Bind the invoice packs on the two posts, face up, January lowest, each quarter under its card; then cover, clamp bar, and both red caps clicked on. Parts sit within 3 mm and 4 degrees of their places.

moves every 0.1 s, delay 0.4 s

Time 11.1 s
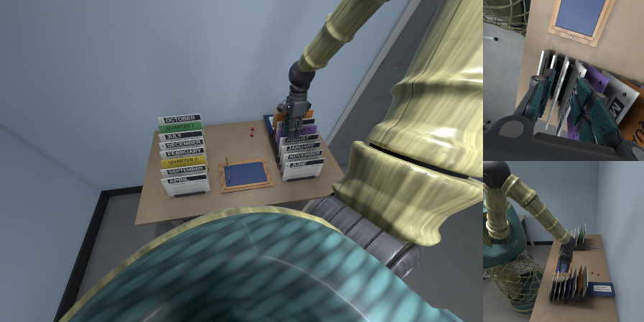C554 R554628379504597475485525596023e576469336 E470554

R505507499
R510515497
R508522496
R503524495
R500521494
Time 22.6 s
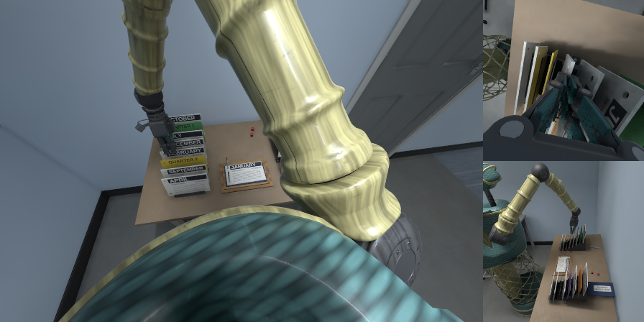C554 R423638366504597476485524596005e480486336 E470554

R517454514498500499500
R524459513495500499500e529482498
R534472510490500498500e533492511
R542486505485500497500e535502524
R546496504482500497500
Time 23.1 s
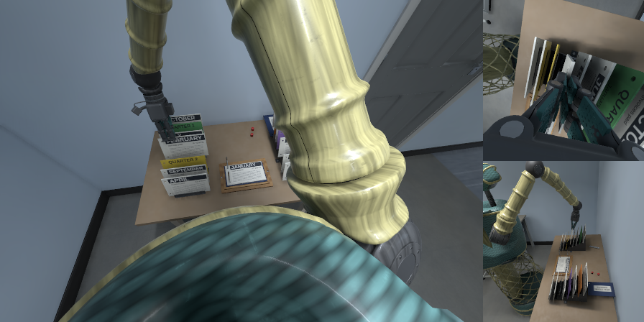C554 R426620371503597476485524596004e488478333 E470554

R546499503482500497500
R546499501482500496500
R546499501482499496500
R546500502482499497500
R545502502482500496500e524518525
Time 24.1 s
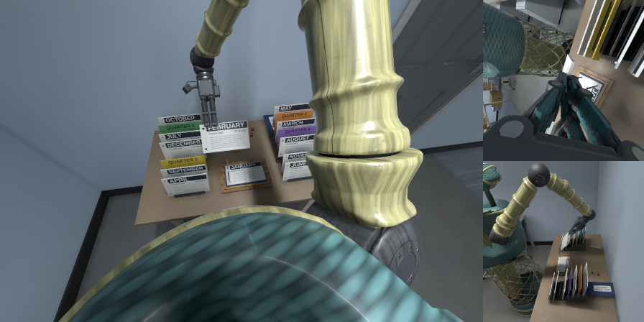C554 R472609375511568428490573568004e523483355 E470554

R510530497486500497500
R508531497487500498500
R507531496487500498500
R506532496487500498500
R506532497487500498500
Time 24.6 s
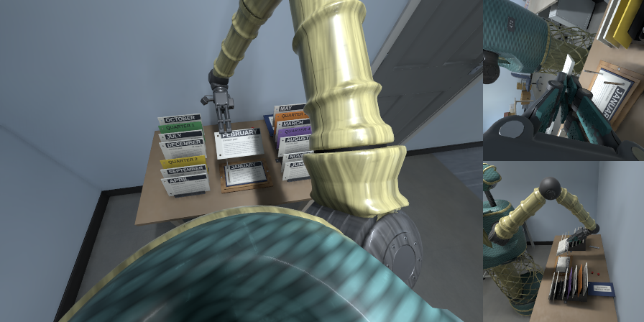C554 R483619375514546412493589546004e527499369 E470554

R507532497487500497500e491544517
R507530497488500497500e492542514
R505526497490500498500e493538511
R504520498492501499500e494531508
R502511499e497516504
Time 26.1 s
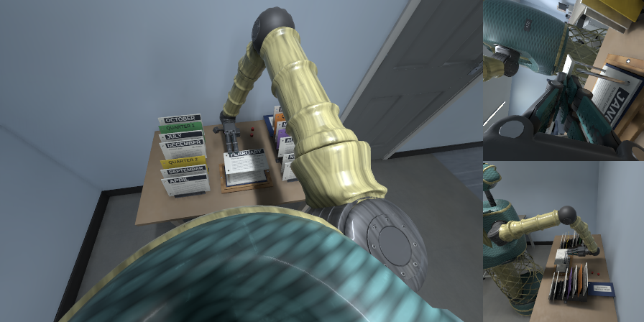C554 R490650373515505401500600505004e521541387 E470554

R500527500
R500530500501500500500
R500526499
R500519499
R500509499
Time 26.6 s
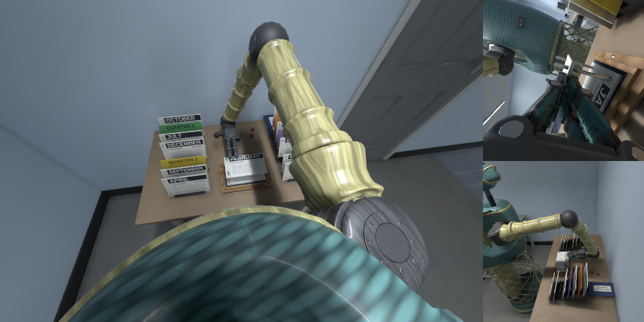C554 R489660373515505401500600505004e519549388 E470554

R500502499
hold
hold
R500500500500500500510
R500500500500500500507
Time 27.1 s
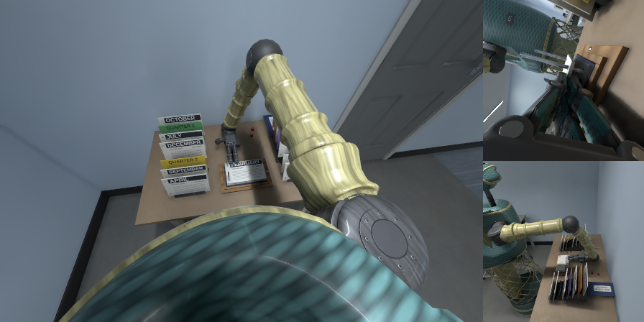C554 R490670372515506401500600506004e517559389 E470554

hold
hold
R501499501
R507499510
R514496519501500500500e506499501
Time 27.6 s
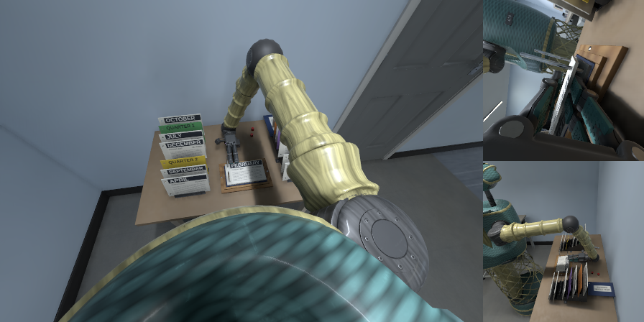C554 R490670372515506401499600506013e518559389 E470554

R519486522506500501500e511481500
R521474519511500502500
R521464515515500502500
R520460512518500502500
R519459511518499503500
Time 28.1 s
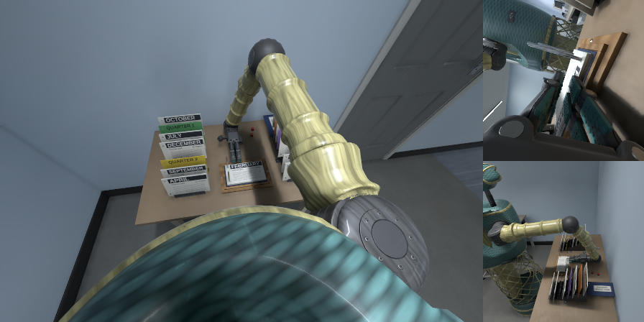C554 R494669378515508401499600508013e519558390 E470554

R520459511518499503500
R521460511518500503500e524438476
R521461511518500503500e523442473
R522464512518499502500e526448472
R525467513518499502500e527452470
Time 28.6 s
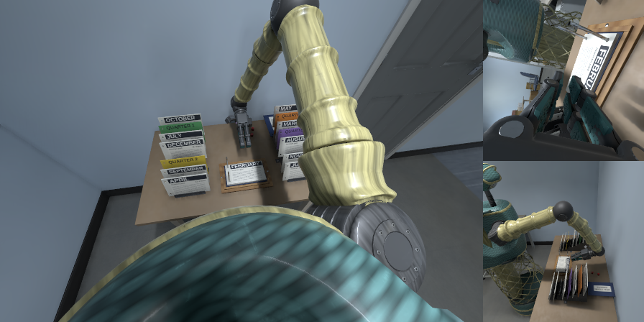C554 R506649386514538408495593537013e532529385 E470554

R528471513518499503500
R529475513518499503500
R531478514518500502500
R533481514518500502500
R536485515518499502500
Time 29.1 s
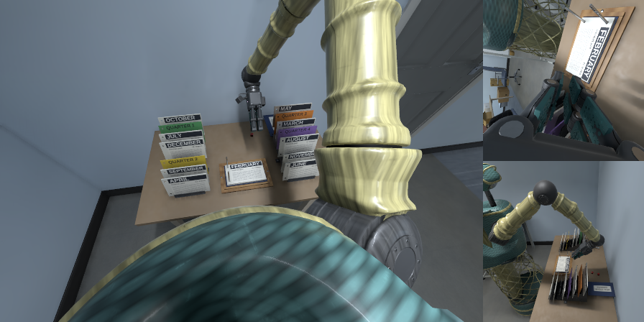C554 R519629393511567427490574567013e547499370 E470554

R538488515518499502500
R539493514518500503500
R538498513517500502500
R529506508513499501500
R517512503508499501500
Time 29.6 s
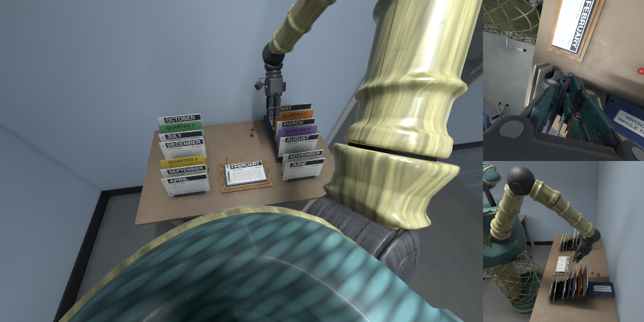C554 R537619401507589454486547587013e564480354 E470554

R507509501
R502503501501500499500
hold
hold
hold
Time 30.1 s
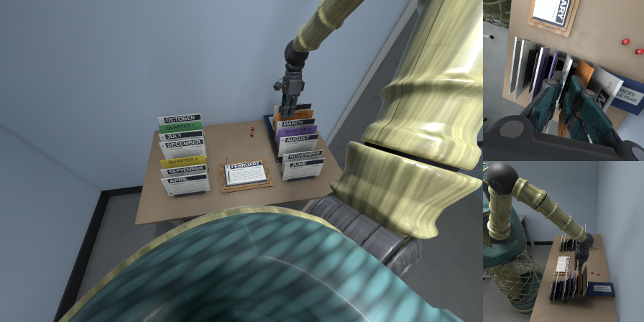C554 R553621405503597476485525596013e577475343 E470554

hold
R500509497
R500516495
R500518495
R500514496
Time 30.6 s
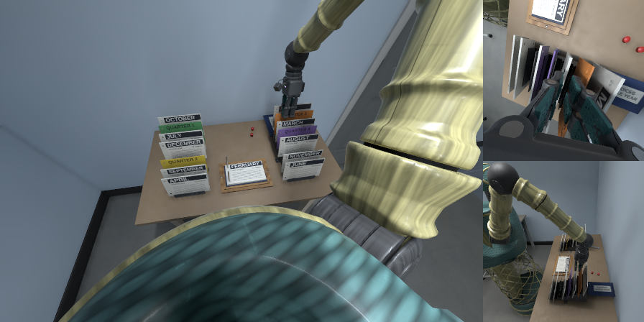C554 R553621405504597476485524596013e576475344 E470554

R500508497
hold
hold
R500499500500500500487
hold
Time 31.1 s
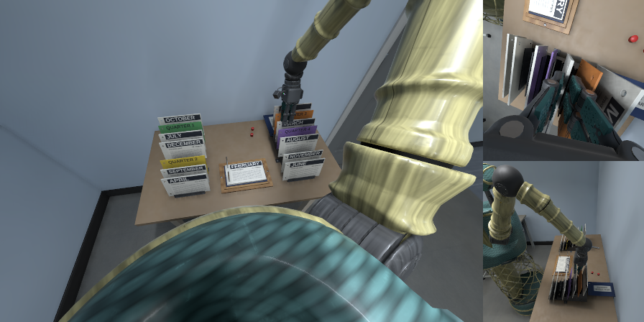C554 R553629403504597476485524596013e576478347 E470554

hold
hold
hold
hold
R498485503
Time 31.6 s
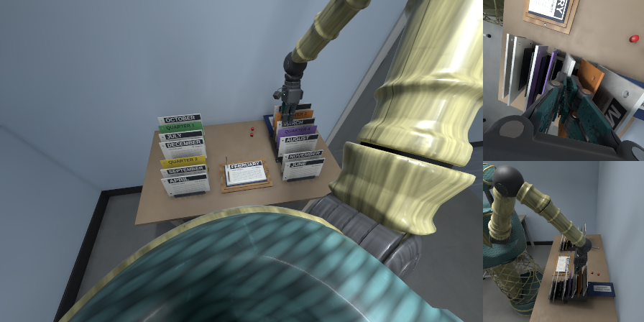C554 R553629403504597476485525596005e576478347 E470554

R495469507
R491456509
R486450509
R480451506498500499500
R475459501493500499500
R470480492488500498500
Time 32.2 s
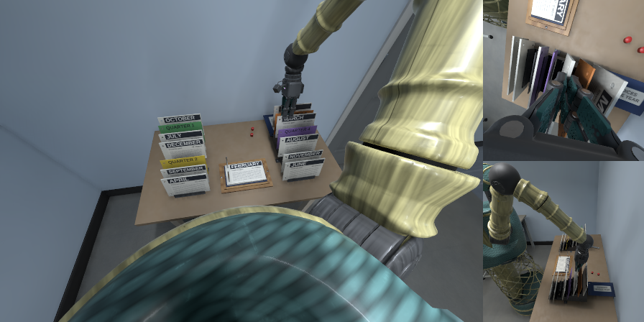C554 R552620405504597476485525596004e576475344 E470554

R467502483483500497500
R466514478480500497500
R466516477480500497500
R467516476481500497500
R466516476481501497500
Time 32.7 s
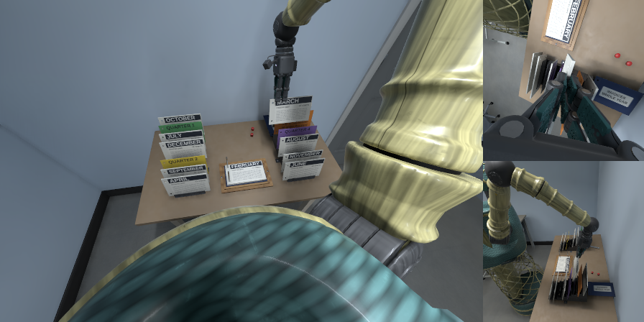C554 R539601405506593464486536592004e570469339 E470554

R466516476481501497500
R467517477481500498500
R469518479481501498500
R472521480482501497500e471533528
R475525482483501497500e471536527
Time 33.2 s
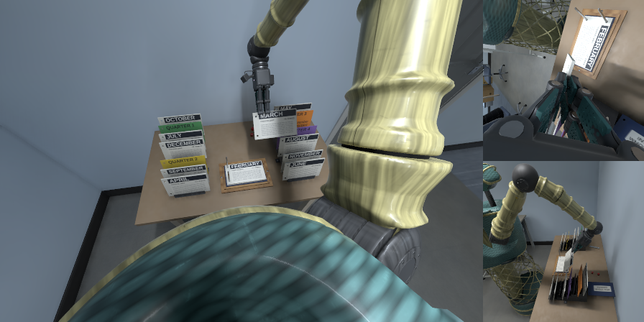C554 R523609394511576436489565576004e555480354 E470554

R477528484483501498500
R480529486484500498500
R483531488486500498500
R483532489486501497500
R483531489486501497500
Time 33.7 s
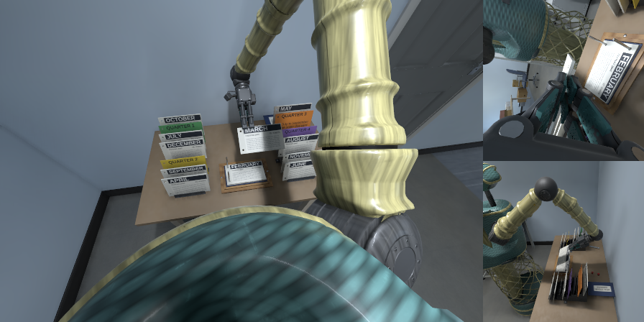C554 R505621382514547413493588547004e540497369 E470554

R483531489486500498500
R484530489487500498500
R487526490489501498500
R489520492491501498500e485533507
R494511496495500499500e490518503
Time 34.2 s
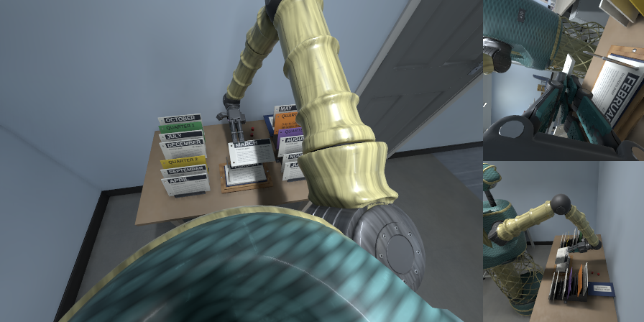C554 R496637377515524404497597524004e528521381 E470554

R498503498e497506501
Re500499500
hold
R500500500500501500500
R500503500
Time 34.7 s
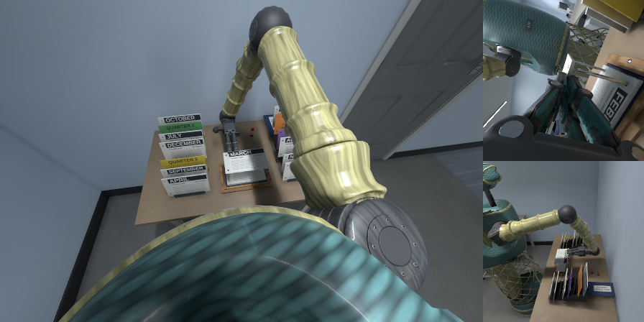C554 R490649372516505401500600505004e519540386 E470554

R501505500
R500508500
R500513499
R500518499
R500521500501501500500
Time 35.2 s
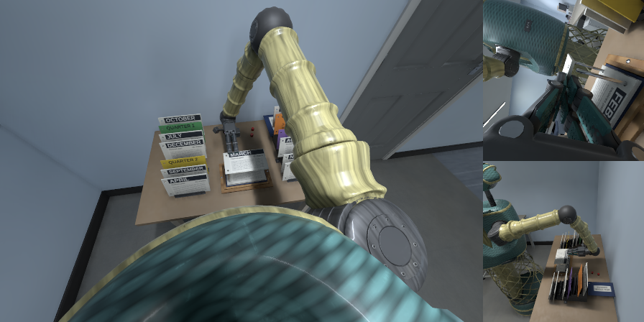C554 R490650373515505401500600505004e520541387 E470554

R500526500
R500528499501500500500
R499524499
R499517499501500500500
R500509500
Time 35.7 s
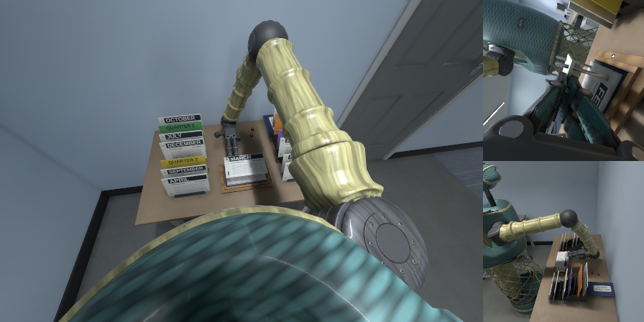C554 R490659373514506401500600506004e519548388 E470554

hold
hold
hold
R500499499500500500510
R500499499500500500507
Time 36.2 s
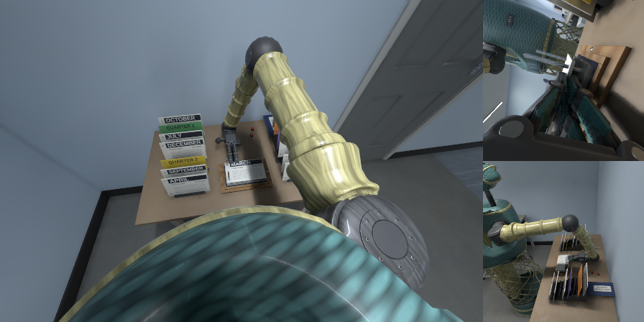C554 R490669373514507401500600507004e517557389 E470554

hold
hold
R504499506e499501500
R511499516e504503501
R512489521503500501500e508492501
R506473518508500501500
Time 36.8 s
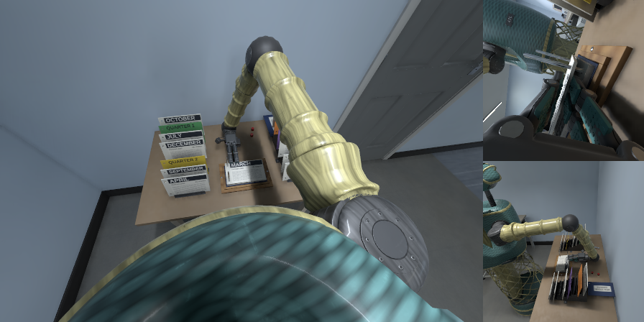C554 R490669372514507401500600507013e517557389 E470554

R497458512512500502500
R490450506514499502500
R488448505514499502500
R488448506515500502500e505437479
R486450506515500502500e503439475
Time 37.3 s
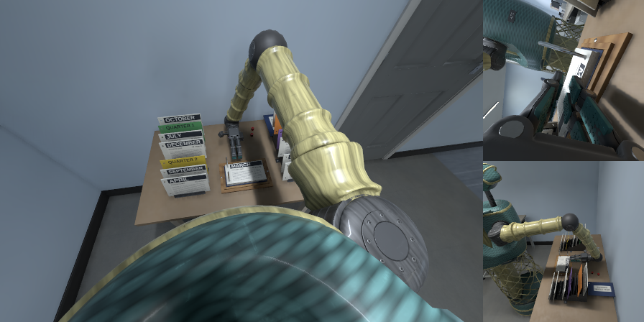C554 R494663380514512402499599512013e520550388 E470554

R481451505516500503500e502443473
R474454506517499503500
R469458507518499503500
R463465507518500503500
R457471508518500503500
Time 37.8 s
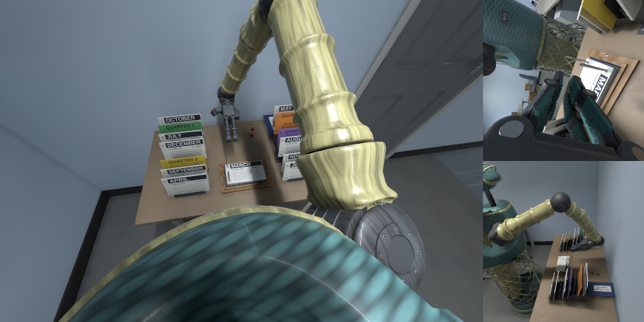C554 R488636384513539409495592539013e523516379 E470554

R453479509518500503500
R449486508517500503500
R447492508517500502500e467486477
R446496508517500503500e464490477
R446498508517500503500
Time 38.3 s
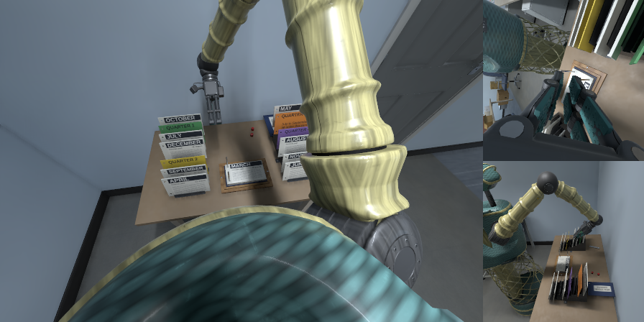C554 R469615388511568428489573567013e519492363 E470554

R447498508516500503500
R448501507516501503500
R450507506516501503500
R461514502512500502500
R479520498507500502500
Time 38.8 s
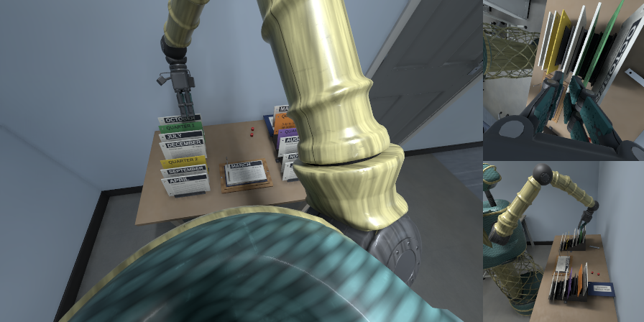C554 R444610392508587451486550585013e501485350 E470554

R493519498
R500509499501500501500
hold
R500500499
hold
